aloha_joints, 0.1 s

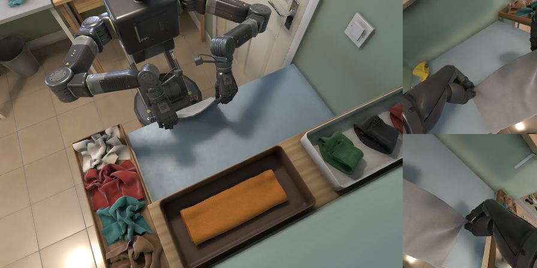R joints 113 35 -91 104 -110 82 -110, 547 -103 141, -3 0 -100, 100 1 -3, 0, tips 15 43 125, 24 53 127, 2 49 126, -12 46 122, -28 49 109. L joints 96 41 -71 106 67 -81 64, 547 109 143, -4 -21 -98, -100 6 3, 0, tips 16 -39 125, 22 -51 126, 2 -46 125, -12 -47 122, -27 -49 109. Torso joints 194. Base. Camera 1006 -176 1043, -36 16 -92, 45 89 -3
[1.677, 0.714, -1.234, 1.854, 1.175, -1.413, 1.122, 0.00, 0.016, -0.039, 0.125, 0.022, -0.051, 0.126, 0.002, -0.046, 0.125, -0.012, -0.047, 0.122, -0.027, -0.049, 0.109, 1.965, 0.609, -1.587, 1.817, -1.919, 1.427, -1.916, 0.00, 0.015, 0.043, 0.125, 0.024, 0.053, 0.127, 0.002, 0.049, 0.126, -0.012, 0.046, 0.122, -0.028, 0.049, 0.109, 0.194, 0.000, 0.000, 0.000]

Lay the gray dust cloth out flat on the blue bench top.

[1.657, 0.678, -1.240, 1.752, 1.169, -1.376, 1.062, 0.00, 0.019, -0.071, 0.110, 0.019, -0.031, 0.116, 0.005, -0.039, 0.120, -0.012, -0.048, 0.122, -0.027, -0.050, 0.109, 1.935, 0.576, -1.596, 1.716, -1.928, 1.386, -1.973, 0.00, 0.019, 0.073, 0.110, 0.019, 0.034, 0.118, 0.005, 0.039, 0.121, -0.012, 0.046, 0.122, -0.028, 0.049, 0.109, 0.194, 0.000, 0.000, 0.000]
